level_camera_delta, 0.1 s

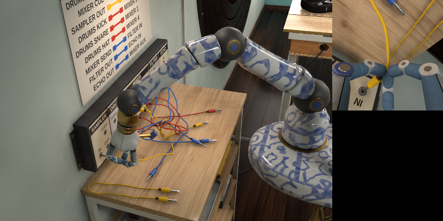R -183 803 900, -20 98 8, -24 3 -97, 0, tips 0 -11 133, 7 4 132, -4 3 133. Base. Camera 896, -3 56 83, 100 5 0

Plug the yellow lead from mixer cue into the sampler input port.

R491500504500500501499t500504497i496497497m505496496 B500500500
